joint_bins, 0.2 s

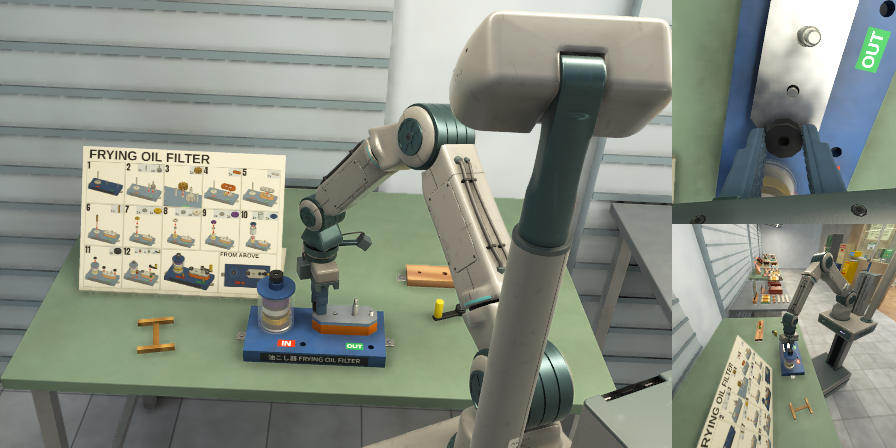R joints 4 47 15 96 -18 39 -62, 599 62 87, 0 0 -100, -99 13 0, 27. Torso joints 600. Base. Camera -513 563 1060, 76 -36 -54, -41 -91 4

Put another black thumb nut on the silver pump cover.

115 126 110 127 149 126 187 44 128 128 128 128
